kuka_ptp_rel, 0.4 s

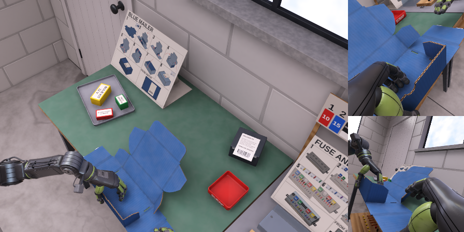R joints 5 33 7 85 117 -75 -63, 436 -238 894, 10 79 -61, 53 47 70, 90, tips 15 -6 125, 21 100 126, 4 99 125, -13 100 122, -27 98 105. L joints 28 22 -40 113 37 -79 27, 427 14 870, -15 -22 -96, -87 50 2, 54, tips 15 -10 124, 21 -78 125, 4 -79 124, -12 -73 120, -28 -76 109. Torso joints 434. Base. Camera 236 -542 2012, 43 47 -77, 74 -67 0

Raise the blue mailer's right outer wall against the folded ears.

R: PTP_REL {A1 4.19, A2 -3.68, A3 -3.86, A4 -4.39, A5 -3.07, A6 1.65, A7 -2.02}
R: GRIP(96.0)
R: SET_thumb({thumb_x 0.0, thumb_y -3.2, thumb_z -1.0})
R: SET_index({index_x 0.0, index_y 2.6, index_z -1.0})
R: SET_middle({middle_x -0.1, middle_y 4.2, middle_z 0.1})
R: SET_ring({ring_x -0.1, ring_y 3.1, ring_z 0.1})
R: SET_little({little_x -0.8, little_y 3.2, little_z -2.0})
L: GRIP(52.8)
